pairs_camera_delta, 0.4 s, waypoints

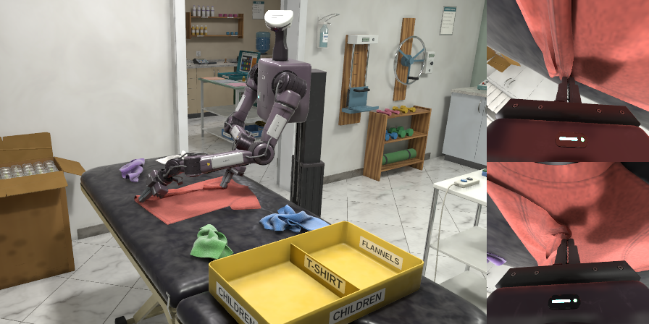R -89 102 1978, -46 88 15, 69 45 -57, 2. L -418 152 1820, -71 64 30, 37 69 -62, 2. Base. Camera 1576, 2 -95 -31

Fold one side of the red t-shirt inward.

R: position x=-1 y=-1 z=+3 rotation rx=-0.1 ry=-0.1 rz=+0.4 grip=-2 | L: position x=+11 y=+3 z=-16 rotation rx=+0.0 ry=-0.1 rz=-0.1 grip=-2 | base forward=+0 left=+0 turn_left=+0.0
